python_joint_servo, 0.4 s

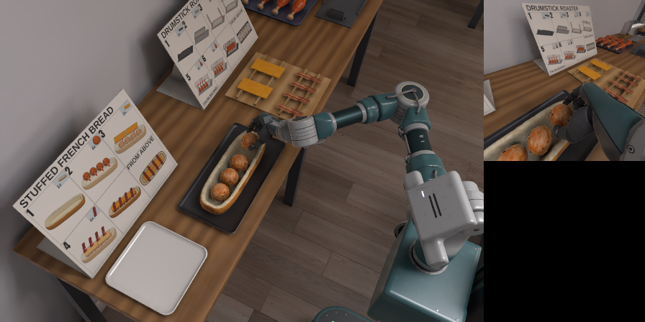R joints 90 67 -90 118 -137 76 -55, 588 -257 87, 47 31 -83, 55 -83 0, 29, tips 15 16 124, 15 75 125, 6 45 63, -10 42 56, -22 42 51. Torso joints 596. Base. Camera 227 545 1212, 25 -52 -82, -88 -47 3
arm.servo_j([1.578, 1.169, -1.563, 2.065, -2.386, 1.335, -0.958])
arm.gripper.move(0.029)
arm.move_thumb(0.015, 0.016, 0.124)
arm.move_index(0.015, 0.075, 0.125)
arm.move_middle(0.006, 0.045, 0.063)
arm.move_ring(-0.010, 0.042, 0.056)
arm.move_little(-0.022, 0.042, 0.051)
torso.move(0.596)
base.move(0.000, 0.000, 0.000)

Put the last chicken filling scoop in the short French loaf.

arm.servo_j([1.571, 1.170, -1.565, 2.063, -2.392, 1.331, -0.951])
arm.gripper.move(0.014)
arm.move_thumb(0.015, 0.027, 0.122)
arm.move_index(0.016, 0.063, 0.123)
arm.move_little(-0.021, 0.041, 0.052)
